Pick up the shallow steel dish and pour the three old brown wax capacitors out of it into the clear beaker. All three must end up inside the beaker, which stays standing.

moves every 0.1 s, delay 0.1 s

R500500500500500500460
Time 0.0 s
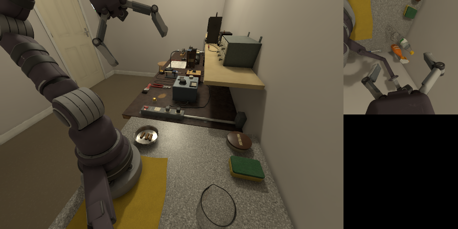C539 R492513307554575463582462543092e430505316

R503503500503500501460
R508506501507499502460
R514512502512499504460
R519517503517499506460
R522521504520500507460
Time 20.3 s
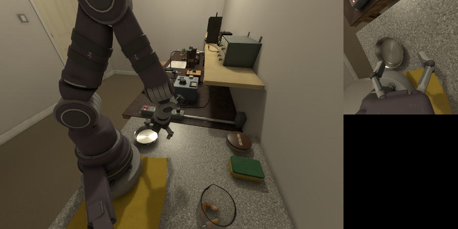C539 R493583324481591536590531469074e482496303

R502477497
R501488498
hold
hold
hold
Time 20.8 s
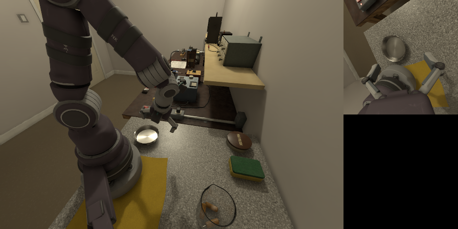C539 R493572322481591536590531469092e474492301

hold
hold
hold
hold
hold
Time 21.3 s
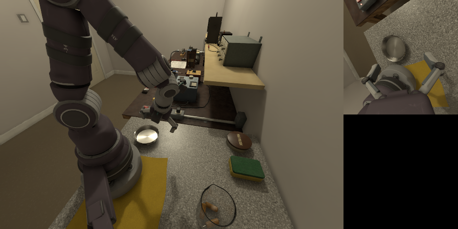C539 R493572322481591536590531469092e474492301

hold
hold
hold
hold
hold
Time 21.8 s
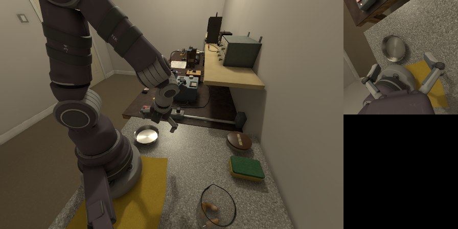C539 R493572322481591536590531469092e474492301

done
